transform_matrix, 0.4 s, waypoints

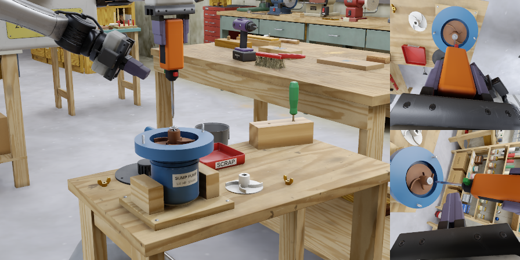R 484 87 317, 56 66 -50, 32 38 87, 0. L 528 136 393, 1 0 -100, -4 -100 0, 42. Base. Camera 1582 -454 526, -82 50 -27, 53 85 -2
right matrix: -0.765 0.318 0.560 0.484 0.644 0.381 0.663 0.087 -0.002 0.868 -0.497 0.317; gripper: 0.000
left matrix: 0.999 -0.044 0.006 0.528 -0.044 -0.999 0.001 0.136 0.006 -0.001 -1.000 0.393; gripper: 0.042
base: 0.000 0.000 0.000

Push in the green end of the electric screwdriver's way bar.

right matrix: -0.765 0.318 0.560 0.485 0.644 0.382 0.663 0.087 -0.003 0.868 -0.497 0.317
left matrix: 0.752 0.659 0.006 0.528 0.659 -0.752 -0.003 0.136 0.002 0.006 -1.000 0.396; gripper: 0.032
